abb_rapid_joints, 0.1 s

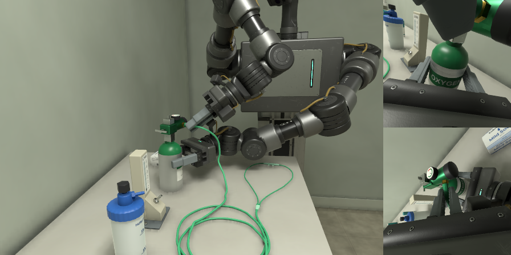R joints 130 -8 -146 111 -79 14 120, 524 -292 1020, 24 -78 -58, -80 18 -57, 10. L joints 69 -23 -111 63 27 -42 -104, 557 -353 934, 71 -71 -5, -71 -71 0, 63. Torso joints 668. Camera 1290 -133 1229, -94 -20 -26, -19 98 -4
T_ROB_R: MoveAbsJ [129.7,-7.8,-146.3,111.2,-79.2,14.1,120.0], vmax, fine, tool0;
T_ROB_R: g_MoveTo 10.1;
T_ROB_L: MoveAbsJ [68.7,-22.7,-111.5,63.0,27.3,-41.8,-103.6], vmax, fine, tool0;
T_ROB_L: g_MoveTo 63.2;
Set_torso [667.8];

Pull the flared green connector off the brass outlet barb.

T_ROB_R: MoveAbsJ [130.1,-6.1,-146.1,107.1,-78.3,19.4,109.5], vmax, fine, tool0;
T_ROB_R: g_MoveTo 0.3;
T_ROB_L: MoveAbsJ [68.5,-23.2,-111.7,62.3,27.0,-41.7,-103.7], vmax, fine, tool0;
T_ROB_L: g_MoveTo 53.7;
